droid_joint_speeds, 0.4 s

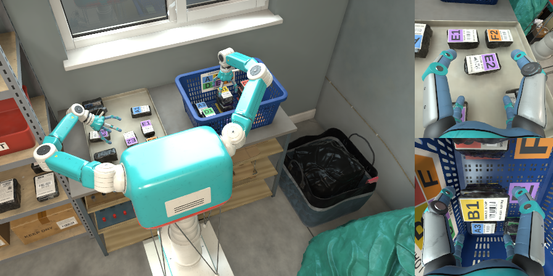R joints 111 73 -118 75 -59 75 59, 535 -448 155, 0 1 -100, -69 72 1, 122, tips 0 -68 123, 68 0 123, 0 68 123, -67 0 123. L joints 67 61 -60 84 -50 75 -113, 488 193 110, -22 -71 -67, -71 -36 61, 119, tips 0 66 123, 66 0 123, 0 -66 123, -66 0 123. Torso joints 335. Base. Camera -848 212 1447, 62 -25 -75, -37 -93 0

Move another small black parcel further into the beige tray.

[0.00, 0.00, 0.00, 0.00, 0.00, 0.00, 0.00, 0.03, 0.000, 0.000, 0.000, 0.000, 0.000, 0.000, 0.000, 0.000, 0.000, 0.000, 0.000, 0.000, 0.72, -0.18, -0.51, -0.26, -1.08, 0.46, 0.29, 0.06, 0.000, 0.000, 0.000, 0.000, 0.000, 0.000, 0.000, 0.000, 0.000, 0.000, 0.000, 0.000, 0.000, 0.000, 0.000, 0.000]
